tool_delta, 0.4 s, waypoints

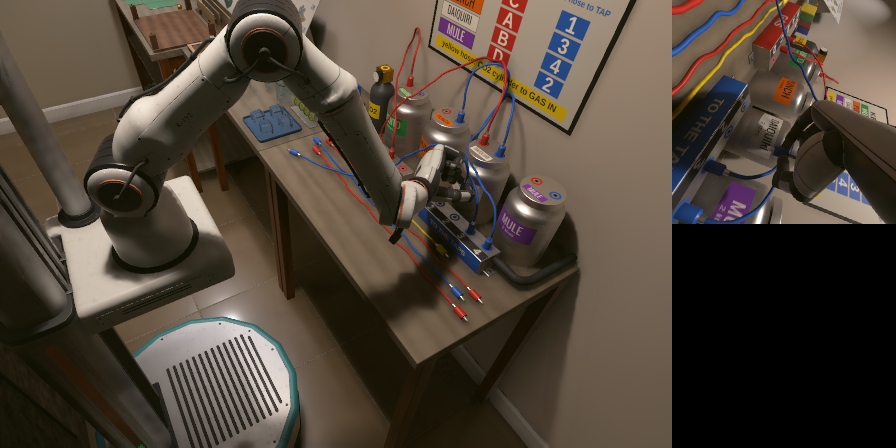R 342 703 816, 93 31 20, -19 -3 98, 2, tips 24 49 154, 26 81 157, 9 64 89, -15 62 79, -32 60 72. Base. Camera 866, 2 72 69, 100 -2 0

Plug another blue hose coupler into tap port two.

R523499507501501502498t502509497i502491496m500500499r500500499l501500500
